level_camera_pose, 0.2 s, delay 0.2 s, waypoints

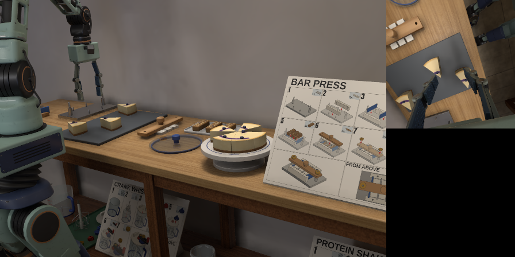R -412 372 1755, 1 100 -1, -69 0 -72, 71. Base. Camera 538, -2 29 96, 100 8 0
R397593689501600499431500428071 B500500500

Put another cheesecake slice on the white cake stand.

R380607691500600500434500425071
